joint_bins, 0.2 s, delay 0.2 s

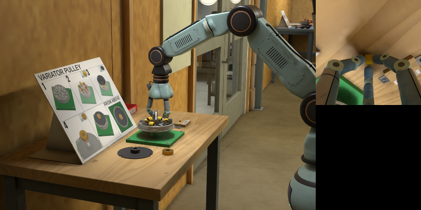R joints 5 28 81 1 61 151, 544 -49 23, 0 -1 -100, -92 -40 0, 17, tips 0 -16 147, 15 9 147, -14 8 147. Torso joints 176. Base. Camera -123 1498 486, 39 -89 -23, -92 -40 0

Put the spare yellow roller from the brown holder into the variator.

128 128 128 128 128 128 19 128 128 128 128 128 128 130 127 128 128 128 128 128
